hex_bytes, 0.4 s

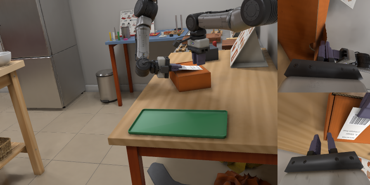R 228 334 1199, -1 100 0, -37 0 93, 22. L 148 377 1290, 99 14 8, 14 -99 1, 0. Base. Camera 469, -4 35 94, 99 12 0

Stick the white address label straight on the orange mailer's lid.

800800800800800800C417F67F87F8800800800FF3800800800
